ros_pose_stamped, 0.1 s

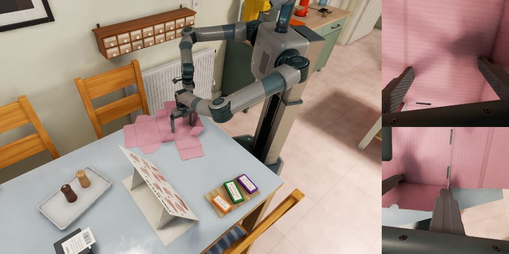R 536 -111 99, 0 0 -100, -3 -100 0, 0. L 603 25 15, 0 0 -100, -96 -29 0, 119. Base. Camera 835 1104 1100, -19 -69 -70, -97 24 2
right_pose: {position: {x: 0.5364, y: -0.1114, z: 0.0994}, orientation: {x: -1.000, y: 0.015, z: -0.001, w: 0.002}}
right_gripper: {position: 0.0000}
left_pose: {position: {x: 0.6025, y: 0.0246, z: 0.0149}, orientation: {x: 0.802, y: -0.598, z: 0.001, w: 0.000}}
left_gripper: {position: 0.1195}
base: {forward: 0.0000, left: 0.0000, turn_left: 0.000}

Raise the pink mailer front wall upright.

right_pose: {position: {x: 0.5596, y: -0.1143, z: 0.0830}, orientation: {x: -1.000, y: 0.014, z: 0.001, w: 0.000}}
left_pose: {position: {x: 0.6012, y: 0.0260, z: 0.0089}, orientation: {x: 0.801, y: -0.599, z: -0.002, w: -0.001}}
left_gripper: {position: 0.1202}
